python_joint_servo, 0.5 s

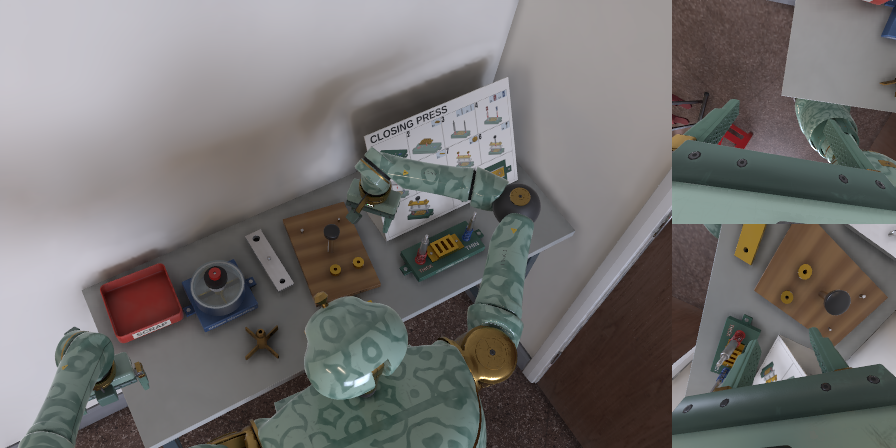R joints 115 46 -103 99 -114 105 64, 515 -242 183, 0 -1 -100, 71 71 -1, 63. L joints 19 131 -14 130 142 -75 45, 335 399 231, 0 0 -100, 0 -100 0, 110. Torso joints 275. Base. Camera -220 235 1559, 47 -25 -85, -42 -91 3
right.servo_j([2.000, 0.804, -1.795, 1.730, -1.990, 1.834, 1.109])
right.gripper.move(0.063)
left.servo_j([0.326, 2.288, -0.251, 2.267, 2.485, -1.301, 0.778])
left.gripper.move(0.110)
torso.move(0.275)
base.move(0.000, 0.000, 0.000)

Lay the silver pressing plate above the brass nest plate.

right.servo_j([1.904, 0.408, -1.776, 1.462, -1.949, 1.735, 0.769])
left.servo_j([0.327, 2.287, -0.252, 2.267, 2.486, -1.301, 0.778])
